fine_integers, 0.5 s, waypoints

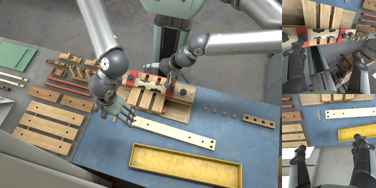R 654 -79 300, 0 0 -100, 0 100 0, 126, tips 0 -75 145, 23 74 147, 0 74 147, -23 74 147. L 378 32 215, -15 -41 -90, 5 -91 41, 126, tips 0 76 145, 23 -74 147, 0 -74 147, -23 -74 147. Base. Camera 898 126 1064, -42 -15 -90, -29 96 -3
65386,-7898,29999,0,-31408,33,12610,0,-7530,14509,2303,7362,14674,0,7362,14674,-2303,7362,14674,37844,3223,21531,27087,196,-2160,12610,0,7574,14486,2303,-7408,14653,0,-7408,14653,-2303,-7408,14653,0,0,0

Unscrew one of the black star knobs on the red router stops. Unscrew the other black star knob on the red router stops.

65361,-7897,29994,0,-31417,18,12610,0,-7529,14510,2303,7361,14675,0,7361,14675,-2303,7361,14675,36916,6564,19262,29509,-406,-1233,12610,0,7575,14485,2303,-7408,14653,0,-7408,14653,-2303,-7408,14653,5,-4,0
